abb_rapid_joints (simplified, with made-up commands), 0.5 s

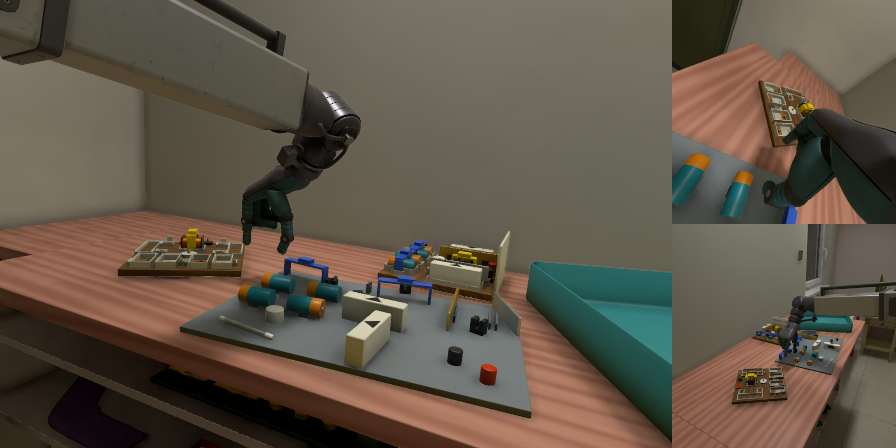R joints 35 80 248 37 -87 -102, 678 -301 79, 1 0 -100, 45 89 0, 36, tips 15 9 122, 15 85 123, 6 36 87, -8 31 78, -18 32 70. Torso joints 703. Base. Camera -6 -466 244, 98 7 -18, 8 -99 6
MoveAbsJ [34.6,80.2,247.6,36.9,-86.5,-102.2], v10, fine, tool0;
g_MoveTo 36.2;
Set_thumb [15.0,9.4,121.9];
Set_index [15.1,85.3,122.8];
Set_middle [6.1,36.0,86.7];
Set_ring [-8.5,31.3,78.0];
Set_little [-18.1,32.1,70.3];
Set_torso [702.8];
Set_base [0.0,0.0,0.0];

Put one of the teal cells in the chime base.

MoveAbsJ [37.8,79.4,270.2,33.8,-94.2,-113.4], v200, fine, tool0;
g_MoveTo 36.1;
Set_thumb [14.8,9.2,121.9];
Set_index [15.0,84.4,123.1];
Set_middle [6.1,36.1,86.9];
Set_ring [-8.7,31.5,76.6];
Set_little [-17.6,32.3,70.6];
Set_base [0.0,-0.1,0.0];
